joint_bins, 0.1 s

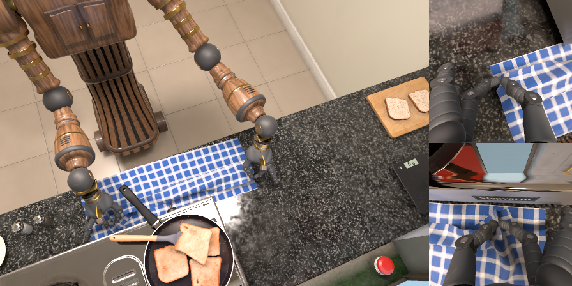R joints 26 -9 77 -3 -74 86, 708 -138 38, 49 11 -86, 12 -99 -5, 1, tips 0 -13 145, 23 100 131, 0 6 147, -23 96 135. L joints 39 22 56 35 -75 51, 733 406 59, 42 -21 -88, -43 -91 2, 0, tips 0 9 146, 23 -85 143, 0 -8 148, -23 -82 144. Torso joints 828. Camera 976 58 1257, -32 20 -93, 37 93 7

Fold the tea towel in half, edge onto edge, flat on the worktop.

127 128 129 128 128 128 0 128 128 128 128 128 128 128 128 128 128 128 128 127 126 127 124 134 133 0 128 128 128 128 128 128 128 128 128 128 128 128 128
